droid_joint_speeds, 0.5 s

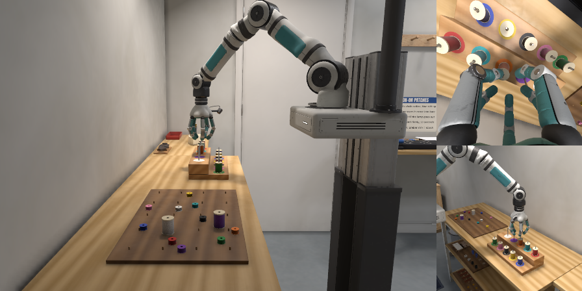R joints 38 42 92 0 46 -102, 521 -362 159, 0 0 -100, 45 90 0, 46, tips 0 -31 146, 29 -10 147, 18 25 147, -19 25 146, -30 -10 146. Torso joints 808. Base. Camera 455 1190 396, -1 -98 -18, -100 1 1

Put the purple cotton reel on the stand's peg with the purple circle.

[-0.31, -0.32, 0.54, 0.00, -0.23, 0.31, 0.71, 0.000, 0.000, 0.000, 0.000, 0.000, 0.000, 0.000, 0.000, 0.000, 0.000, 0.000, 0.000, 0.000, 0.000, 0.000, 0.000, 0.000, 0.000, 0.000]
